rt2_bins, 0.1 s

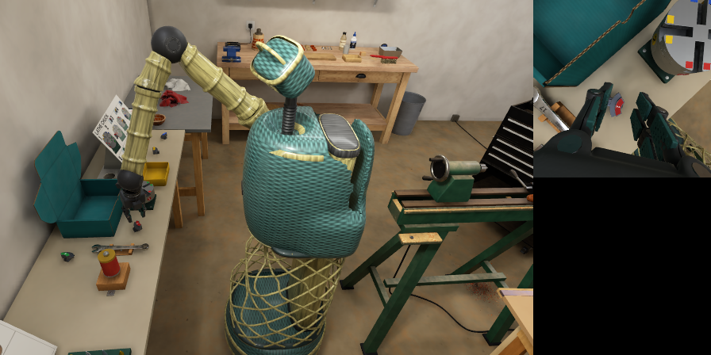R 638 -40 83, 15 -23 -96, -83 -55 0, 42. Base. Camera 239 986 1054, -10 -79 -61, -99 8 6

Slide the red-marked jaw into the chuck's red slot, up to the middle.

0 128 128 122 128 128 128 194 128 128 128
